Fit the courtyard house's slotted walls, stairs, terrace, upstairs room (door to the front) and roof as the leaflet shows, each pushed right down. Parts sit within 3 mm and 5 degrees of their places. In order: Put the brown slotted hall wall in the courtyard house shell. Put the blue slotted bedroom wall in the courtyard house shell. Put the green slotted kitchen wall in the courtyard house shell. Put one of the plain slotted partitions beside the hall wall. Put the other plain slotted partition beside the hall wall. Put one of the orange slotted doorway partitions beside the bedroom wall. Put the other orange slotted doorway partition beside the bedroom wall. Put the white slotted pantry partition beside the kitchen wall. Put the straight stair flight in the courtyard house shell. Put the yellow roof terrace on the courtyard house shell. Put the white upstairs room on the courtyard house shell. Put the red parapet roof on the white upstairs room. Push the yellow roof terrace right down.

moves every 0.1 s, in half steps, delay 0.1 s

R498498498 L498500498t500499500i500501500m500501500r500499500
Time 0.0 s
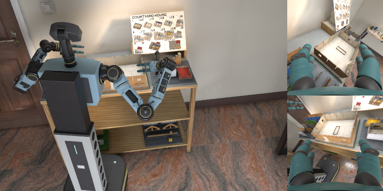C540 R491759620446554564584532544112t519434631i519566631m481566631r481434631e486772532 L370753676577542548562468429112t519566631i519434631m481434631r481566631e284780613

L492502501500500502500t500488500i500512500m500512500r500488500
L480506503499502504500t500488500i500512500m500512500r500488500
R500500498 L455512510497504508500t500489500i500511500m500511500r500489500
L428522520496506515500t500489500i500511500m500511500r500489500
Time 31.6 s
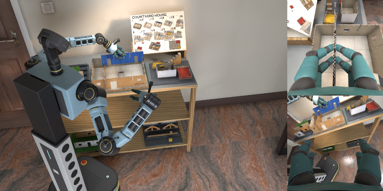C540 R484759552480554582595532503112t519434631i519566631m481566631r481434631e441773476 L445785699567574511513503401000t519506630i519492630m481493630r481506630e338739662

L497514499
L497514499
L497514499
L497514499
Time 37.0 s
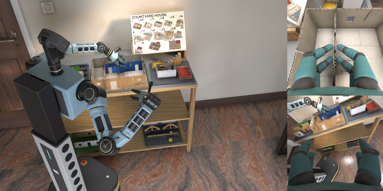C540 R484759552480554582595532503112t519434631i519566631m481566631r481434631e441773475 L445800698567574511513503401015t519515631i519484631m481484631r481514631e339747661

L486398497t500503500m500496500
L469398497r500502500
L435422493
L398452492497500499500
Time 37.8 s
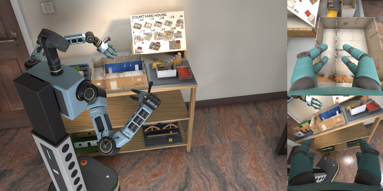C540 R484759552480554582595532503112t519434631i519566631m481566631r481434631e441773476 L426780697567573511514502401036t519526631i519474631m481474631r481526631e317737663

L353510486497502499500
L353510486
L353510486
L353510486
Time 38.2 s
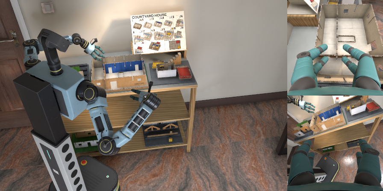C540 R484759552480554582595532503112t519434631i519566631m481566631r481434631e441773476 L403781695568573511513502401036t519526631i519474631m481474631r481526631e296738658

L353510486
L353510486497502502500
L353510486
L353510486
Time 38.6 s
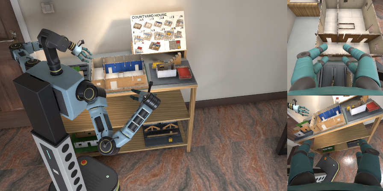C540 R484759552480554582595532503112t519434631i519566631m481566631r481434631e441772476 L379783693568573510513502401036t519526631i519474631m481474631r481526631e278737646

L353510486497502499500
L354510488e438488412
L358510488e448492417
L368508488e455498424
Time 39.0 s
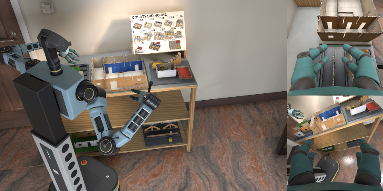C540 R484759552480554582595532503112t519434631i519566631m481566631r481434631e442773476 L356784691568573509513500401036t519526631i519474631m481474631r481526631e266735632

L394506490e471498440
L422506492
L453504495
hold
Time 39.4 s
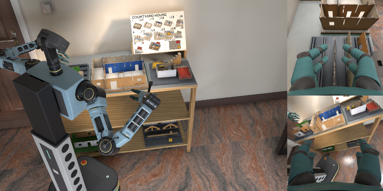C540 R484758552480554582595532503112t519434631i519566631m481566631r481434631e442773476 L338785690568573509512500401036t519526631i519474631m481474631r481526631e260734622

hold
hold
hold
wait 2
L502500499
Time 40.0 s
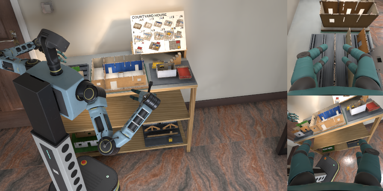C540 R484759552480554582595532503112t519434631i519566631m481566631r481434631e441773476 L335786690568573508512500401036t519526631i519474631m481474631r481526631e259734620

L503500498
hold
L502500499
hold
hold
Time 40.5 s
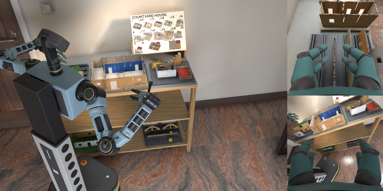C540 R484759552480554582595532503112t519434631i519566631m481566631r481434631e441772476 L335786690568573508512500401036t519526631i519474631m481474631r481526631e259734620

L500514500t500495500i500505500m500505500r500496500
L498532501
L499558503i500505500m500505500r500496500
L498580501t500495500i500505500m500505500r500496500
L498584501i500505500m500505500r500496500
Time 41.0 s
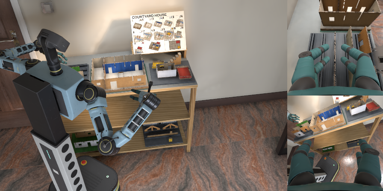C540 R484759552480554582595532503112t519434631i519566631m481566631r481434631e441772476 L335790690568573508512500401027t519522631i519478631m481478631r481523631e260735621

L499578498t500496500i500505500m500505500r500496500
L499560498t500496500i500505500m500505500r500496500
L499546498t500496500i500505500m500505500r500496500
Lt500496500i500505500m500505500r500496500
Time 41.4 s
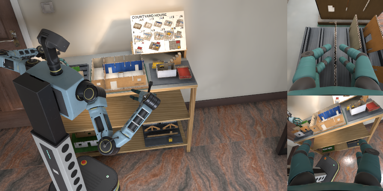C540 R484759552480554582595532503112t519434631i519566631m481566631r481434631e441773476 L335803690568573508512500401016t519517631i519484631m481484631r481518631e261735625

L499514498t500496500i500505500m500505500r500496500
Lt500496500i500505500m500505500r500496500
Lt500496500i500505500m500505500r500496500
Lt500495500i500505500m500505500r500496500
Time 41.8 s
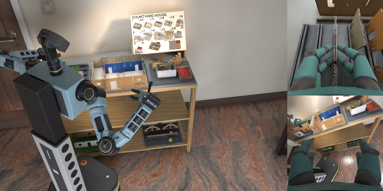C540 R484759552480554582595532503112t519434631i519566631m481566631r481434631e441772476 L335806690568573508512500401006t519512631i519490631m481490631r481514631e262736626

Lt500495500i500505500m500505500r500496500
Lt500501500i500500499m500500499r500496501
Li500500499m500500499r500496500
L500498500t500493497i500509496m500510496r500494497
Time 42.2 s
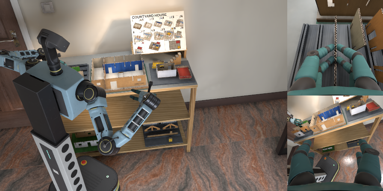C540 R484759552480554582595532503112t519434631i519566631m481566631r481434631e441772476 L335806690568573508512500401001t519509632i519492632m481492632r481510631e262736626

L500488500t500482492i500525487m500525487r500479488
L500476500t500474485i500536474m500537474r500467476
L499462498t500473483i500538470m500538470r500464472
L501450497
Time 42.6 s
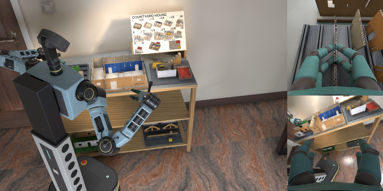C540 R484759553480554582595532503112t519434631i519566631m481566631r481434631e441773476 L335805690568573508512500401000t519508631i519494631m481494631r481508630e261735625

L501424497r500465473
L502396499
L500372500i500538470e490498478
L504362499
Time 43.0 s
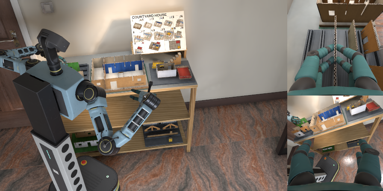C540 R484759552480554582595532503112t519434631i519566631m481566631r481434631e441772476 L335794690568573508512500401000t519507630i519494631m481494631r481508630e260734622

L520370501500490500500
L539388505500478500500
L561424507500464500500
L576460511502456499500
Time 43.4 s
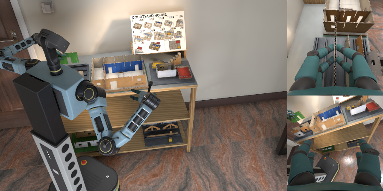C540 R484759552480554582595532503112t519434631i519566631m481566631r481434631e441773476 L338773691567574512517500401000t519507630i519494631m481494631r481508630e259734620

L584484510502452499500
L588496512502450499500
L590500511502448499500
L592502510503448498500
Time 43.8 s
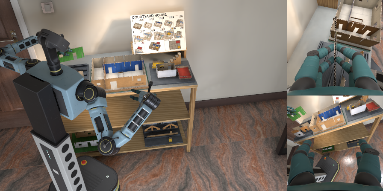C540 R484759552480554582595532503112t519434631i519566631m481566631r481434631e441773476 L350769693561574528541501409000t519507630i519494631m481494631r481508630e261733625

L593500512504448499500
L593500512504448499500
L591500513504446499500
L592500515504446499500
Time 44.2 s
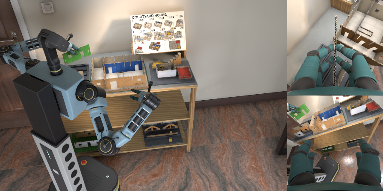C540 R484759552480554582595532503112t519434631i519566631m481566631r481434631e441773476 L366769696548574546568502426000t519507630i519494631m481494631r481508630e272735641

L592500515504446499500e611514596
L592500515504446499500e623516588
L591500513503446501500e634508580
L591502513503446501500e648512568
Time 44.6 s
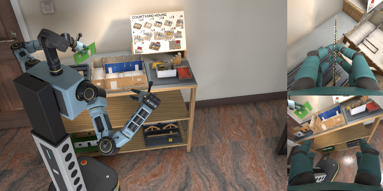C540 R484759553480554582595532503112t519434631i519566631m481566631r481434631e441772476 L379770699535574558584502446000t519507630i519494631m481494631r481508630e285738652

L591502513504446502500e652506556
L591502513504446502500e656506541
L592504510502448503500
L590502511502448503500
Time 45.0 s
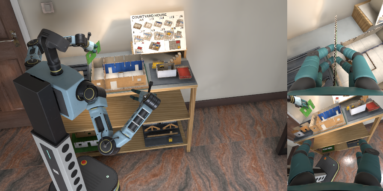C540 R484759553480554582595532503112t519434631i519566631m481566631r481434631e441773476 L393770701516574566596503473000t519507630i519494631m481494631r481508630e308739662

L590504511502448503500
L590504511502448503500e662484482
L588504512502448503500e659474467
L583502511501452502500
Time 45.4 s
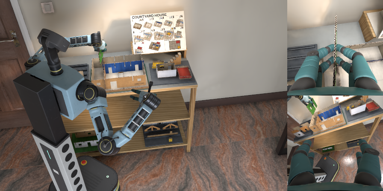C540 R484759552480554582595532503112t519434631i519566631m481566631r481434631e441772475 L408771704495574567600504502000t519507630i519494631m481494631r481508630e334739663

L564500509503462501500
L545498506503472501500
L524498503i500538469r500465474
hold
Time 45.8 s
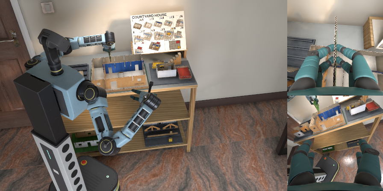C540 R485759552480554582595532503112t519434631i519566631m481566631r481434631e441773475 L419771706479573565596505526000t519507630i519494631m481494631r481508630e355735656

hold
hold
hold
hold
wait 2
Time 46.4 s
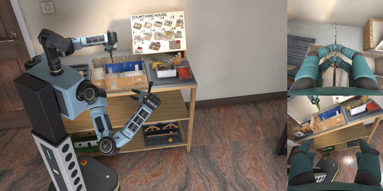C540 R484759552480554582595532503112t519434631i519566631m481566631r481434631e441773475 L421771706477573565596505528000t519507630i519494631m481494631r481508630e358735654

L493498500
hold
hold
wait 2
B500499499
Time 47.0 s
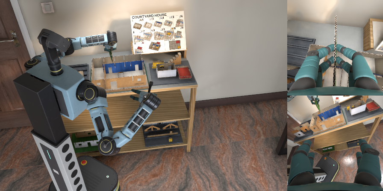C540 R484759552480554582595532503112t519434631i519566631m481566631r481434631e441773475 L420771706477573565596505528000t519507630i519494631m481494631r481508630e358735654

B498491489
B495478473
Lm500538469r500466475 B492466458
B491460451
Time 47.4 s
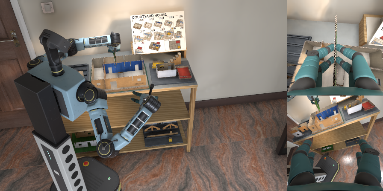C540 R488758543484554582595531497112t519434631i519566631m481566631r481434631e442773469 L432772700481573565597505523000t519507630i519494631m481494631r481508630e365735651

B491461453
B493470464
B497485482
hold
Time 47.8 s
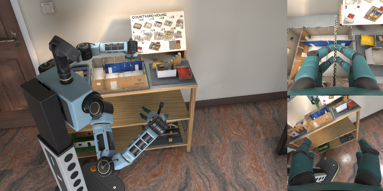C540 R499759512494553585594532486112t519434631i519566631m481566631r481434631e441773446 L463770675488572568599506511000t519507630i519494631m481494631r481508630e391735637

hold
hold
hold
hold
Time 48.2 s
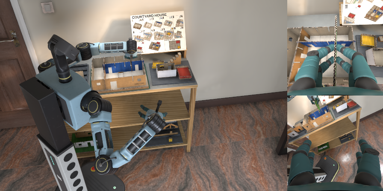C540 R497758516494554584594531486112t519434631i519566631m481566631r481434631e441773447 L461771678489573567599505511000t519507630i519494631m481494631r481508630e391735637

hold
hold
hold
hold
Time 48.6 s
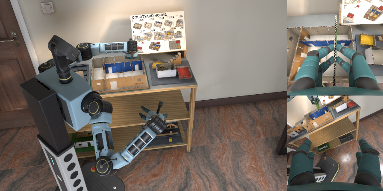C540 R497759515494554584594532486112t519434631i519566631m481566631r481434631e441773447 L461771677489573568599505511000t519507630i519494631m481494631r481508630e391735637

Lt500475484i500539468
hold
hold
hold
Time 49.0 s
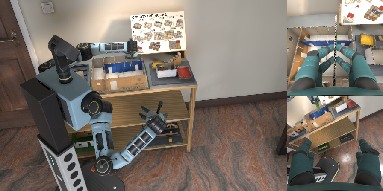C540 R497759515494554584594532486112t519434631i519566631m481566631r481434631e441773447 L461771677489573568599505511000t519507630i519494631m481494631r481508630e391735637

L496508501
L494518500500498500500
L493532501499496499500
L491540503
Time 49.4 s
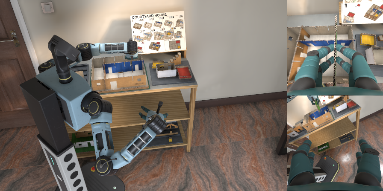C540 R497759515494554584594532486112t519434631i519566631m481566631r481434631e441773447 L461773677488573568599505512000t519507630i519494631m481494631r481508630e391736637

L490542504499496499500
L491536503
L493522501
hold
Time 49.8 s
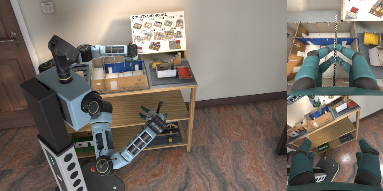C540 R497759515494554584594532486112t519434631i519566631m481566631r481434631e441773447 L460779678487573567599505514000t519507630i519494631m481494631r481508630e390738638

hold
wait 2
L497500500
L497502500499498499500
L497504500
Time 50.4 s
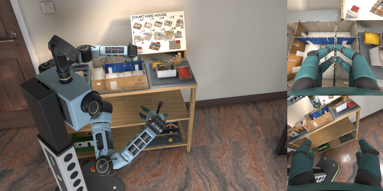C540 R497759515494554584594532486112t519434631i519566631m481566631r481434631e441773447 L460780678487573567599505514000t519507630i519494631m481494631r481508630e390739638

L497506500
L496508499
L496508499i500539467r500466476
L497508500
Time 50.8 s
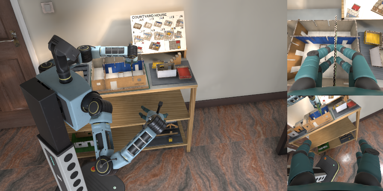C540 R497759515494554584594532486112t519434631i519566631m481566631r481434631e441773447 L460781678487574566599504514000t519507630i519494631m481494631r481508630e390740637

L497508500
L497510500
L497512500
L497514500
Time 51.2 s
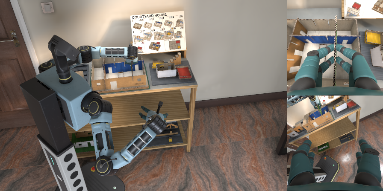C540 R497759515494554584594532486112t519434631i519566631m481566631r481434631e441773447 L460783678487574566599504514000t519507630i519494631m481494631r481508630e390740637

L497514500
L497514497
L497514497
L497514500
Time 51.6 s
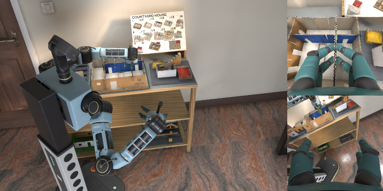C540 R497759515494554584594532486112t519434631i519566631m481566631r481434631e441773447 L460785678487574566599504515000t519507630i519494631m481494631r481508630e390741637

L497514500
L497514500
L497514500
L497514500
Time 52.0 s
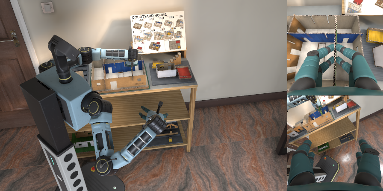C540 R497759515494554584594532486112t519434631i519566631m481566631r481434631e441773447 L460788678487574566599504514000t519507630i519494631m481494631r481508630e391742637

L497514500
L497516500
L497516500
L497516500
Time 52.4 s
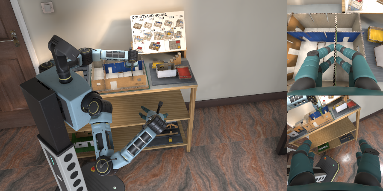C540 R497759515494554584594532486112t519434631i519566631m481566631r481434631e441773447 L460790678487574566599504514000t519507630i519494631m481494631r481508630e391744637

L496514499
L496510499
L497508500
L497508500
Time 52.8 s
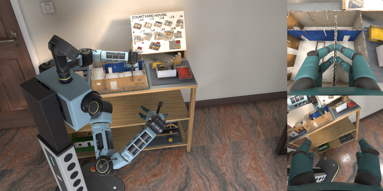C540 R497759515494554584594532486112t519434631i519566631m481566631r481434631e441773447 L460793678487574566599504514000t519507630i519494631m481495631r481508630e391745637

L497508500
L497508500
L497508500
hold
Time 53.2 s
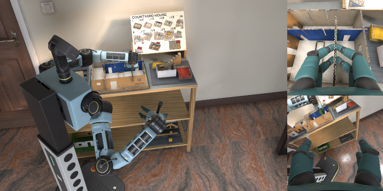C540 R497759515494554584594532486112t519434631i519566631m481566631r481434631e441773447 L460794678487574566599504514000t519507630i519494631m481495631r481508630e391745636

L497504497t500475485i500539466m500538468r500467477
L497498500
L497498497
hold
hold
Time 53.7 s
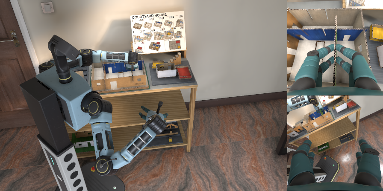C540 R497759515494554584594532486112t519434631i519566631m481566631r481434631e441773447 L460794678487574566599504514000t519507630i519494631m481495631r481508630e391745636

hold
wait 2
L499502499
L499504499
L497508500
